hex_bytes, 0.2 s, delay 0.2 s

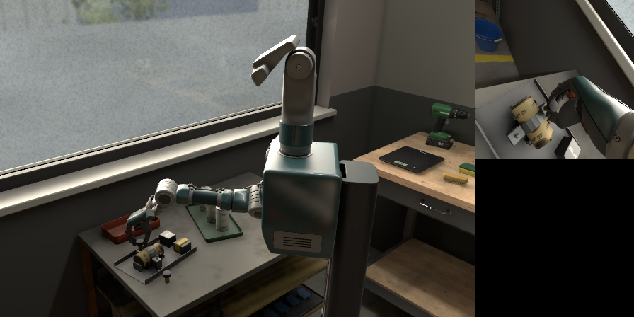R -329 904 1369, 1 100 2, -98 1 20, 20, tips 15 29 124, 24 64 125, 6 65 125, -10 40 59, -21 40 54. Base. Camera 1800, 0 39 92, 100 -1 0

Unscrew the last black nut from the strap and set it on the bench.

7FC7FC7FF7FD80937CF1E800800800800800800800800800800800800800800800800800800
